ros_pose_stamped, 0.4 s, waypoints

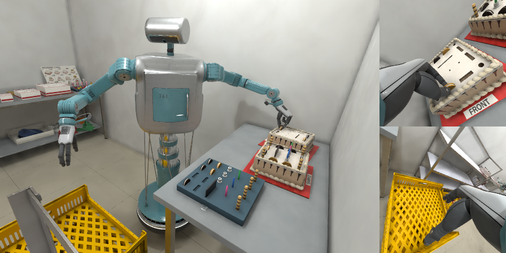R 325 -465 34, 0 0 -100, 100 0 0, 96, tips 15 -12 123, 21 106 124, 4 106 125. L 161 716 78, 0 0 -100, -80 -61 0, 0, tips 15 -37 124, 16 -55 126, 7 -44 64. Base. Camera 1135 -107 506, -90 20 -38, 19 98 5
right_pose: {position: {x: 0.3251, y: -0.4653, z: 0.0343}, orientation: {x: 0.707, y: 0.707, z: 0.000, w: 0.000}}
right_gripper: {position: 0.0960}
right_thumb: {thumb_x: 0.0150, thumb_y: -0.0120, thumb_z: 0.1231}
right_index: {index_x: 0.0212, index_y: 0.1056, index_z: 0.1243}
right_middle: {middle_x: 0.0040, middle_y: 0.1063, middle_z: 0.1253}
left_pose: {position: {x: 0.1610, y: 0.7162, z: 0.0781}, orientation: {x: -0.896, y: 0.444, z: 0.000, w: 0.000}}
left_gripper: {position: 0.0000}
left_thumb: {thumb_x: 0.0152, thumb_y: -0.0366, thumb_z: 0.1243}
left_index: {index_x: 0.0161, index_y: -0.0552, index_z: 0.1256}
left_middle: {middle_x: 0.0066, middle_y: -0.0442, middle_z: 0.0637}
base: {forward: 0.0000, left: 0.0000, turn_left: 0.000}

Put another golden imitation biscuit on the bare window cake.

right_pose: {position: {x: 0.3252, y: -0.4652, z: 0.0341}, orientation: {x: 0.707, y: 0.707, z: 0.000, w: 0.000}}
left_pose: {position: {x: 0.1610, y: 0.7162, z: 0.0725}, orientation: {x: -0.896, y: 0.444, z: 0.001, w: 0.000}}
left_thumb: {thumb_x: 0.0162, thumb_y: -0.0426, thumb_z: 0.1223}
left_index: {index_x: 0.0171, index_y: -0.0502, index_z: 0.1236}
left_middle: {middle_x: 0.0066, middle_y: -0.0452, middle_z: 0.0627}
